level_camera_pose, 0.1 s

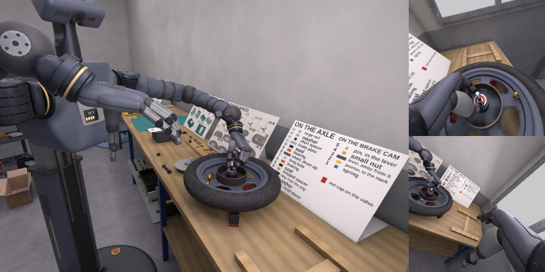R -108 156 382, 25 97 7, 93 -26 27, 96, tips 15 -11 124, 21 103 125, 4 105 126, -13 105 122, -28 103 103. L 116 394 763, -33 91 -27, -63 0 77, 3, tips 15 -33 124, 16 -59 125, 6 -43 74, -10 -40 66, -21 -39 59. Base. Camera 523, 1 34 94, 100 -2 0
R473539345525597507593474527096t500500500i500500500m500500500r500500500l500500500 L529598441467591473437500577003t500500500i500500500m500500500r500500500l500500500 B500500500

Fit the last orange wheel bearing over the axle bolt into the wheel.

Ri500502500m501500500r500501500 L529599441i500499501l500500499
